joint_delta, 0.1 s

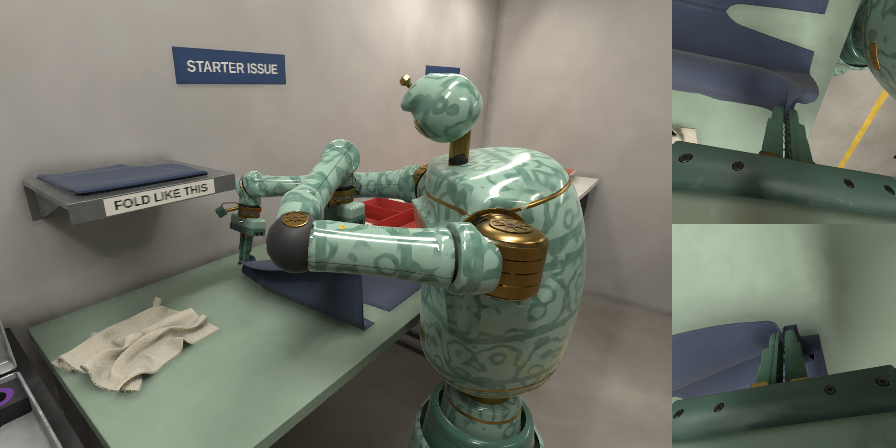R joints 89 43 -71 75 113 -102 13, 633 -283 87, 15 16 -98, 76 -65 1, 5. L joints 104 2 -74 109 147 -133 27, 348 -47 201, -1 0 -100, -76 65 1, 4. Torso joints 236. Base. Camera 337 786 554, 2 -95 -32, -100 -2 -1

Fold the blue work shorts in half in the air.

R500500500500499500501499 L500501500500501500500502 B477472500
